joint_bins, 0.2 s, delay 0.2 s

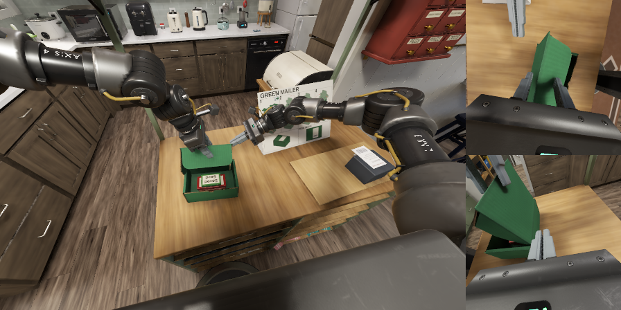R joints 89 39 -111 85 -17 38 -116, 609 -113 982, -2 87 -50, 100 3 0, 3. L joints 116 11 -115 103 -44 15 -86, 529 -8 1048, 6 -35 -94, -100 5 -8, 42. Torso joints 757. Base. Head -11 49. Camera 149 -16 1451, 64 -13 -76, -20 -98 0

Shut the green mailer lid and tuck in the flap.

117 116 124 114 134 135 118 0 123 126 125 144 128 101 135 116 128 128 128 128 128 128
